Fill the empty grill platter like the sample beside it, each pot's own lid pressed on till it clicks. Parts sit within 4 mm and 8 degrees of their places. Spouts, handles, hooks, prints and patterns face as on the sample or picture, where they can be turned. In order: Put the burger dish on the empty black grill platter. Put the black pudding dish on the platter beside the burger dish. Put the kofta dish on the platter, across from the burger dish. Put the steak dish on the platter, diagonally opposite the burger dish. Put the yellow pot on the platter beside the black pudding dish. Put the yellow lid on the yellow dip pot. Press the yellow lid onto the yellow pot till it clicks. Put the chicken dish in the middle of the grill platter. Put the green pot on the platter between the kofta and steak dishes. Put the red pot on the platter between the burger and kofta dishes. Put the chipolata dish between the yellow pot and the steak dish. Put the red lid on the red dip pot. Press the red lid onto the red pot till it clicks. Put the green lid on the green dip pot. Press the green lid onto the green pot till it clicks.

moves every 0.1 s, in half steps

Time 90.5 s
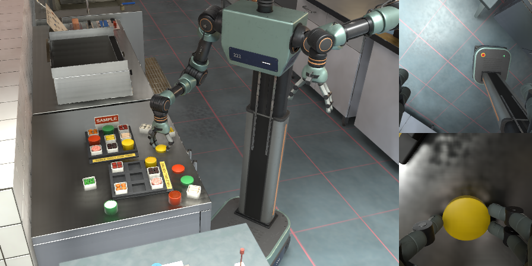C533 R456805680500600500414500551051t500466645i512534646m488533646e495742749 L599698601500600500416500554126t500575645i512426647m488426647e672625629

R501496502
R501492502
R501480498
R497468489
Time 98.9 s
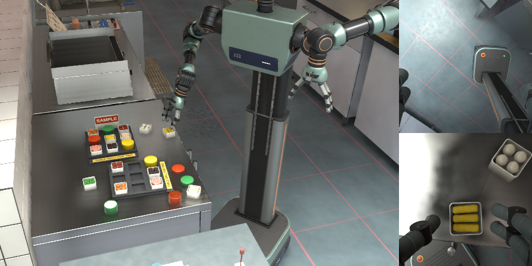C533 R464790711464592483457500590059t500461646i512538647m488537647e493708795 L599698601500600500416500554126t500575645i512426647m488426647e672625629

R502518501499502502500
R502528501
R502534501
R502534501
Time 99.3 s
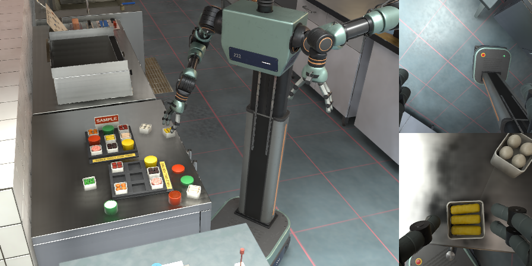C533 R464797711463591483457499591059t500461646i512538647m488537647e502713793 L599698601500600500416500554126t500575645i512426647m488426647e672625629

R500532500t500504500i500496500m500496500
R499522502t500511500i500489500m500489500
R499514502t500504499i500497499m500497499
Rt500502500i500498500m500497500
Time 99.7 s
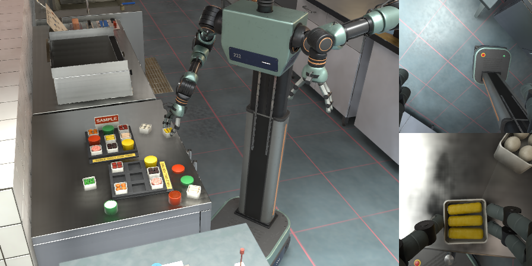C533 R464801711463591483457499590049t500467646i512532646m488532647e507717791 L599698601500600500416500554126t500575645i512426647m488426647e672625629

Rt500503499i500498499m500498499
Rt500506499i500496499m500495499
hold
Ri500496500
R500498500
R500492500
R496482499500502500500i500497500
